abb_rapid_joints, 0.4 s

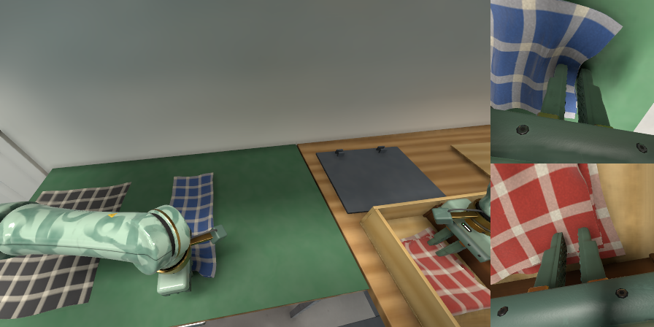R joints 96 110 -108 124 103 -84 -48, 273 -499 24, -1 -1 -100, 100 -4 -1, 14. L joints 82 31 -98 133 97 -110 48, 333 91 14, 8 1 -100, -100 1 -8, 13. Torso joints 257. Base. Head -10 46. Camera 179 -14 493, 69 -12 -72, -17 -98 0
T_ROB_R: MoveAbsJ [96.3,110.2,-107.8,124.3,102.6,-84.4,-47.6], vmax, fine, tool0;
T_ROB_R: g_MoveTo 14.4;
T_ROB_L: MoveAbsJ [82.3,30.6,-97.6,132.5,97.2,-109.7,48.4], vmax, fine, tool0;
T_ROB_L: g_MoveTo 12.9;
Set_torso [257.0];
Set_base [0.0,0.0,0.0];
Set_head [-10.1,45.9];

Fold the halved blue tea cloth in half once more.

T_ROB_R: MoveAbsJ [96.3,109.2,-107.3,122.9,103.4,-84.7,-48.0], vmax, fine, tool0;
T_ROB_L: MoveAbsJ [81.6,31.3,-97.0,131.2,95.9,-108.8,45.8], vmax, fine, tool0;
T_ROB_L: g_MoveTo 5.1;
